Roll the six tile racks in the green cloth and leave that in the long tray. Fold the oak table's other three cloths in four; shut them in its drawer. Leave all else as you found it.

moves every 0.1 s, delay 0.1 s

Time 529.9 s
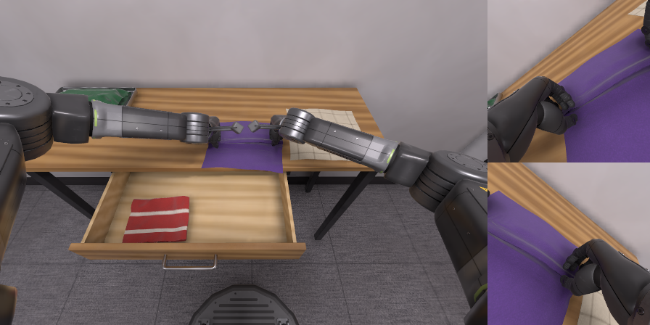C553 R525635377495599511499489599015t515535624i521562626m504569625r487561622l472562609e591581299 L476635375505599511501511401015t515467624i521438625m504436625r488442621l472440609e414553307 E500550

R500492496i500506500l501508500 L500492496t500508500i500493500m500496500r500491500l500492500
R500495497t500492500l500507500 Lr500491500l500492500
Ll500494500
hold
Rt498489500i501494501m500493501r499494501l500492500 L500499499
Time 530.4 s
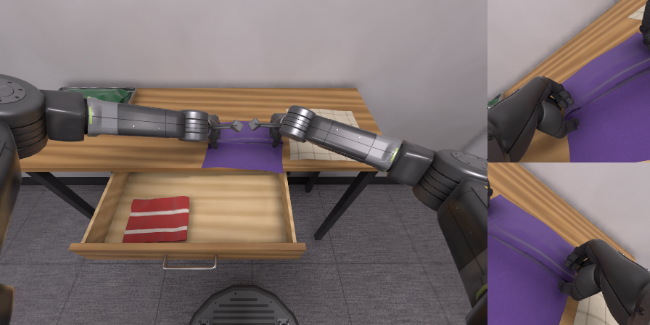C552 R525633376495599511499489599028t515525624i521568626m504568625r487568622l472571610e592581299 L476633374505599511501511401028t515474624i521432625m504432625r488432621l472430609e413552307 E500550

Rt496476500i501494500m500492499r499492499
Rt496479501i501492500m500491499r500491499
Rt497484500i500490498m500490497r501490497
Rt498488499i499490498m500491497r501491498
Rt498488498i499491497m500493498r501492498
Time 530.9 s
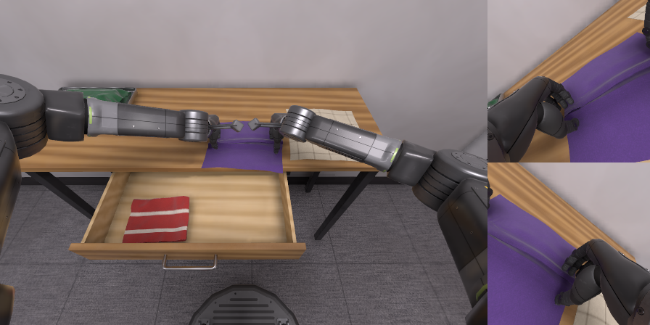C552 R525633376495599511499489599041t511500625i522557625m504555624r487556620l472563610e592581299 L476633374505599511501511401028t515475624i521432625m504432625r488432621l472429609e413552307 E500550

Rt498489497
Rt499493498i500497499
hold
hold
Lt499512500i500506500m500506501r499506501l500508500
Lt497523500i501506500m500507500r499508500
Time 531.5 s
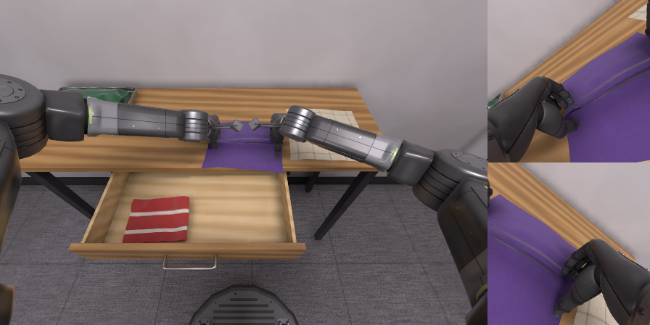C552 R525633376495599511499489599048t509487622i521550623m504550622r488550619l472563610e591581299 L476633374505599511501511401028t515475624i521432625m504432625r488432621l472429609e413552307 E500550

Lt496521501i501506500m500508499r499509499l500507500
Lt497514501i500506500m500509498r501510498
Lt498511500i499507500m500509498r501509497
Lt498513498i499508499m500509498r501508498
Lt498512496i499509497
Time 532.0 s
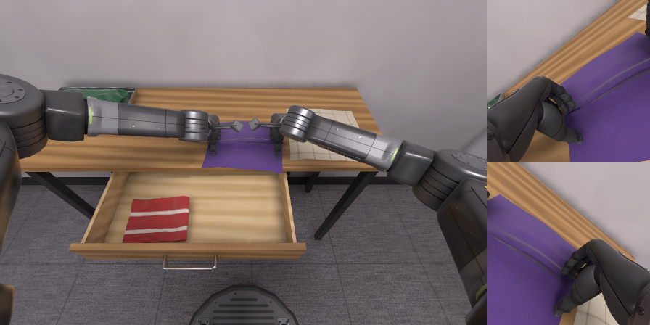C552 R525633376495599511499489599048t509487622i521550623m504550622r488550619l472563610e591581299 L476633374505599511501511401043t510503625i521443625m504446623r488447619l472438609e413552307 E500550

hold
Lt499504499
Lt500501500i500501500
hold
Lt500501500
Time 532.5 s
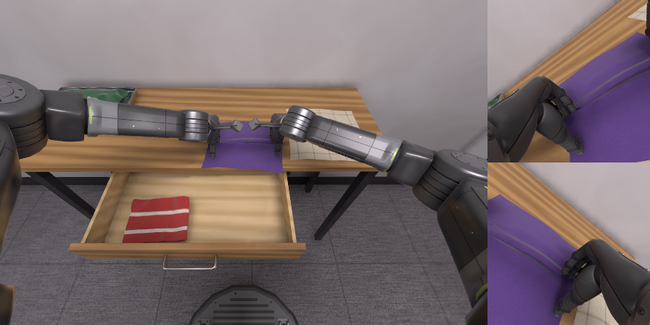C552 R525633376495599511499489599048t509487622i521550623m504550622r488550619l472563610e591581299 L476633374505599511501511401048t508513622i520450623m504450622r488450619l472438609e413552307 E500550

Lt500501500
R499497495502500500500 L499497496502500500500
R499494489505500500500 L498494491505500500500
R498491481509500500500 L497491484509500500500
R497488474513500500500 L496488477513501500500
R496488470515500500500 L495488474515501500500
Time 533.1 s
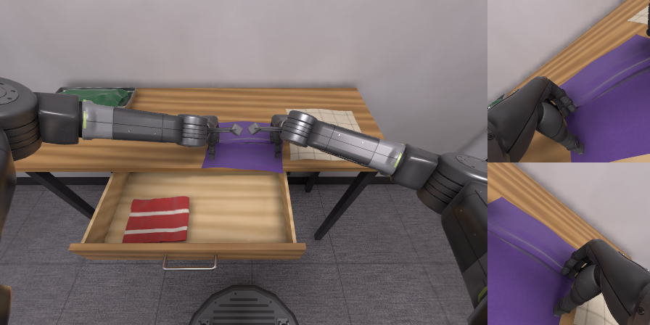C553 R524631372495598519499481598048t509487622i521550623m504550622r488550619l472563610e595583296 L475631371505598519501519402048t509513622i520450623m504450622r488450619l472438609e408553305 E500550

R497490470516499501500 L496490475516501500500e485509492
R498494474516499501500 L498494479517501499500e490512494
R500498477517499501500 L499499482517501499500
R499502479518499501500e508516483 L499502484518501499500
R500505480519499501500e507517482 L499505484519501499500
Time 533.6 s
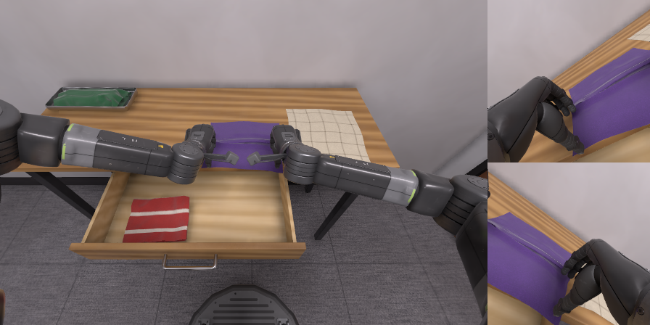C552 R523628361493589545498455589048t509487622i521550623m504550622r488550619l472563610e601590288 L474628362506589545499545411048t509513622i520450623m504450622r488450619l472438609e403559302 E500550

R500507482519499501500 L500507485519502499500
R500508483519499501500 L500508487519502499500
R500509486517499501500 L500509489517501499500
R500510489515499501500 L500509491515501499500e500530492
R500509492512499501500 L500509494512501499500e501527492
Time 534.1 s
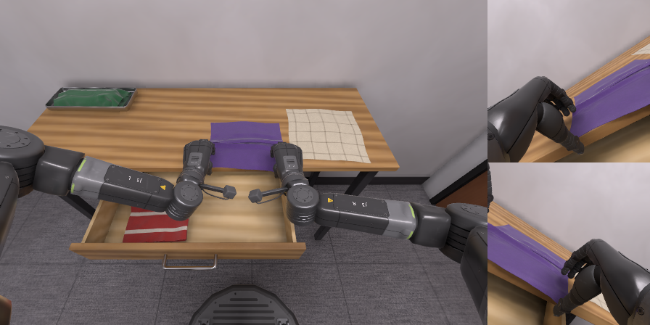C552 R523631354491572569498431572048t509487622i521550623m504550622r488550619l472563610e603599280 L474631357509572569499569428048t509513622i520450623m504450622r488450619l472438609e403573300 E500550

R500508493509499501500 L499509496509500499500
R500508495506500500500 L500508497506500499500
R500509496505500500500 L500509497505500500500
R500508498504500500500 L500508498504500500500
R499506498 L500507499
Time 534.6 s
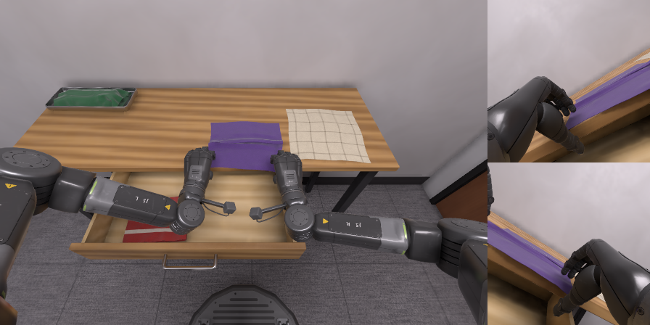C552 R523635352490563577498422563048t509487622i521550623m504550622r488550619l472563610e601603277 L474635356510562578499578437048t509513622i520450623m504450622r488450619l472438609e405580298 E500550

R499504499 L500504499
hold
hold
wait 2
R500501499 L500500499
R500502499 L500502499
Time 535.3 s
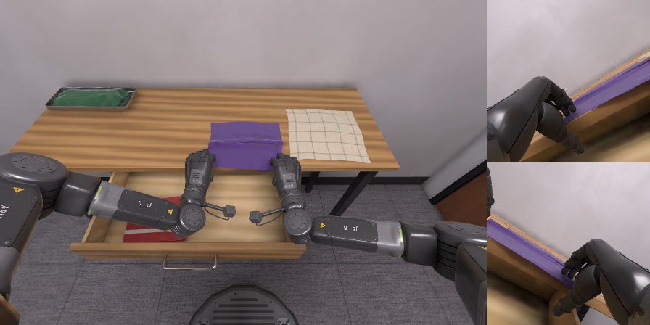C552 R523637352490562578498421562048t509487622i521550623m504550622r488550619l472563610e601603276 L474637355510561578499579438048t509513622i520450623m504450622r488450619l472438609e405581298 E500550

R500503499 L500503499
R500502499
L500500500
R500501499 L500500499
L500501499
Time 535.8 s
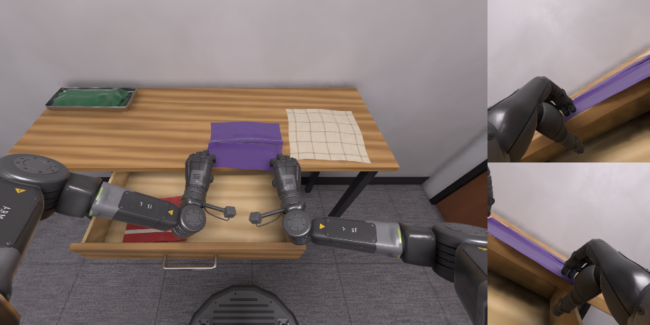C552 R523638352490562578498421562048t509487622i521550623m504551623r488550619l472563610e600604276 L474638356510561578499579438048t509513622i520450623m504450622r488450619l472438609e405582298 E500550

R500502500
Rm500499499 L500501500
L500502500
R500502499 L500502498m500501499
L500501496
L500501495
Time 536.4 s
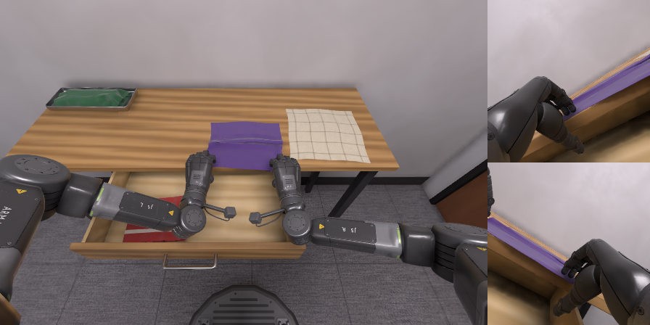C552 R523639352490561578498421562049t509487622i521550623m504552622r488550619l472563610e600604276 L474639355510561578499579439049t509513622i521450623m504448623r488450619l472438609e405583298 E500550

R500502499 L500501494
L500502494
L499502494
R500502499 L499501494
R500502498 L499501494
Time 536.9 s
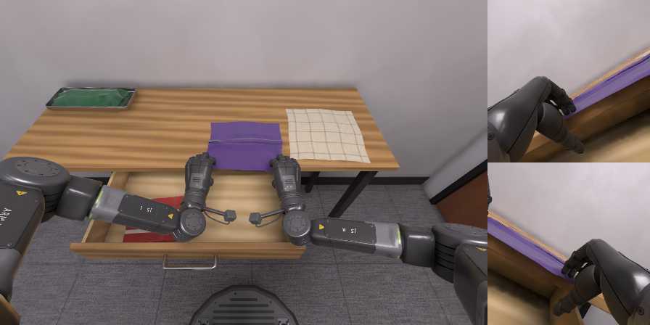C552 R523639352490561578498421561049t509487622i521551623m504552622r488550619l472563610e600604276 L474639353510561579499579439050t509513622i521449623m504448623r488450619l472438609e405583297 E500550

L500502496
hold
hold
hold
L500502498
R500502498 L500501497
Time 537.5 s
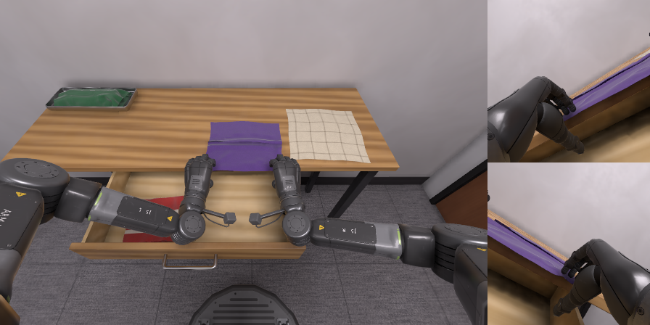C552 R523639352490561578498421561050t509487622i521551624m504552623r488550619l472563610e600604276 L474639352510561579499579439050t509513622i521449623m504447623r488450619l472438609e405584297 E500550

R500502497 L499501496
R500502496 L499501496
hold
hold
hold
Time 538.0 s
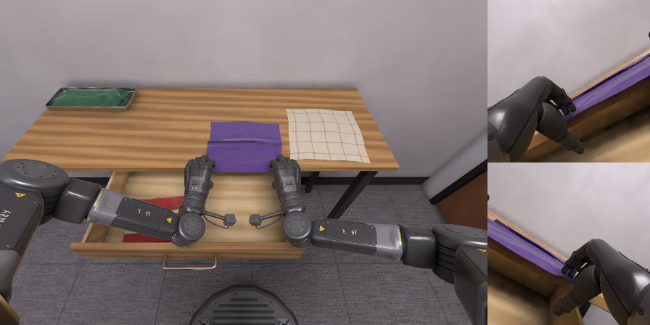C552 R523639351490561578498421561050t509487622i521551624m504553623r488550619l472563610e600604276 L474639351510561579499579439050t509513622i521449623m504447623r488450619l472438609e404584296 E500550

Rt502511502
Rt503517503
Rt504530504
Rt503528501
Rt504529498
Rt505529495
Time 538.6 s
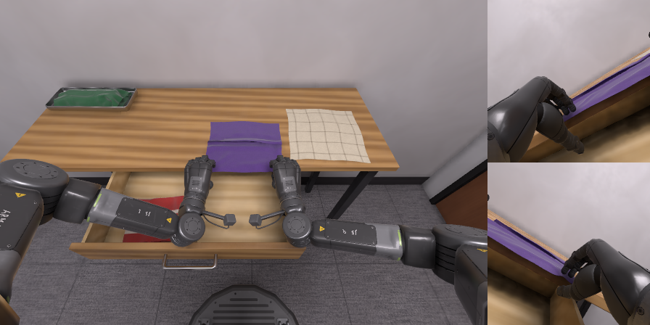C552 R523639351490561578498421561017t513520626i521551624m504553623r488550619l472563610e600604276 L474639351510561579499579439050t509513622i521449623m504447623r488450619l472438609e404584296 E500550

Rt504524494
Rt504520494
Rt503516495
Rt503519494
Rt503522491
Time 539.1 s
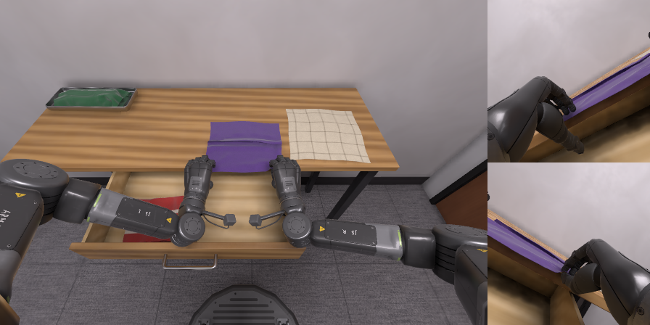C552 R523639351490561578498421561000t517541623i521554625m504554623r488551619l472563610e600604276 L474639351510561579499579439050t509513622i521449623m504447623r488450619l472438609e404584296 E500550

hold
hold
Lt501497501
Lt503486502
Lt504475504
Lt503472504
